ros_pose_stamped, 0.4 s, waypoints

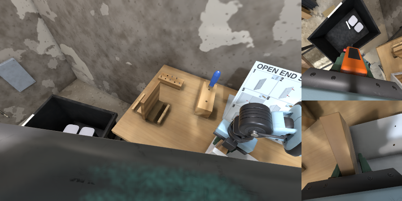R 312 -235 95, 0 0 -100, -55 -83 0, 39. L 248 501 384, 0 1 -100, 49 -87 -1, 42. Base. Head 9 53. Camera 97 11 626, 59 9 -80, 15 -99 0
right_pose: {position: {x: 0.3122, y: -0.2351, z: 0.0950}, orientation: {x: 0.958, y: -0.287, z: 0.002, w: 0.000}}
right_gripper: {position: 0.0393}
left_pose: {position: {x: 0.2482, y: 0.5014, z: 0.3841}, orientation: {x: -0.968, y: -0.252, z: -0.001, w: 0.005}}
left_gripper: {position: 0.0418}
base: {forward: 0.0000, left: 0.0000, turn_left: 0.000}
head: {pan: 0.149, tilt: 0.929}

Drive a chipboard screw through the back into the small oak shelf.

right_pose: {position: {x: 0.3121, y: -0.2351, z: 0.1060}, orientation: {x: 0.958, y: -0.287, z: 0.003, w: 0.002}}
right_gripper: {position: 0.0438}
left_pose: {position: {x: 0.2476, y: 0.5017, z: 0.3844}, orientation: {x: -0.968, y: -0.252, z: -0.001, w: 0.005}}
left_gripper: {position: 0.0319}
base: {forward: 0.0001, left: -0.0001, turn_left: 0.000}
